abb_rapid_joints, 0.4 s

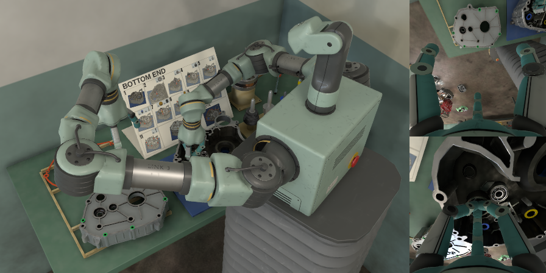R joints 72 18 -101 94 -136 89 58, 462 -45 95, 3 1 -100, -100 8 -3, 0, tips 0 -6 145, 4 3 147, -6 3 147. L joints 109 50 -95 106 -115 117 -72, 463 261 403, 1 0 -100, 0 -100 0, 142, tips 0 82 147, 71 -41 147, -71 -41 147. Torso joints 466. Base. Camera -295 785 1295, 46 -54 -70, -76 -65 0
T_ROB_R: MoveAbsJ [72.4,18.4,-100.7,93.7,-136.0,89.0,58.1], vmax, fine, tool0;
T_ROB_R: g_MoveTo 0.0;
T_ROB_R: Set_thumb [0.0,-5.8,145.1];
T_ROB_R: Set_index [4.4,3.4,146.5];
T_ROB_R: Set_middle [-6.1,3.2,146.5];
T_ROB_L: MoveAbsJ [109.1,49.5,-95.4,106.4,-114.9,116.9,-72.2], vmax, fine, tool0;
T_ROB_L: g_MoveTo 142.1;
T_ROB_L: Set_thumb [0.0,82.0,146.6];
T_ROB_L: Set_index [71.1,-41.0,146.5];
T_ROB_L: Set_middle [-71.1,-41.0,146.5];
Set_torso [466.5];
Set_base [0.0,0.0,0.0];

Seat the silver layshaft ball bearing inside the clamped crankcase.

T_ROB_R: MoveAbsJ [71.3,18.5,-101.3,92.8,-135.5,88.6,57.5], vmax, fine, tool0;
T_ROB_R: g_MoveTo 2.4;
T_ROB_R: Set_thumb [0.0,4.4,140.5];
T_ROB_R: Set_index [-10.8,-6.1,136.4];
T_ROB_R: Set_middle [9.3,-5.8,137.0];
T_ROB_L: MoveAbsJ [109.2,49.3,-95.5,105.9,-114.9,117.0,-72.5], vmax, fine, tool0;
Set_torso [465.5];
Set_base [0.1,0.1,0.0];
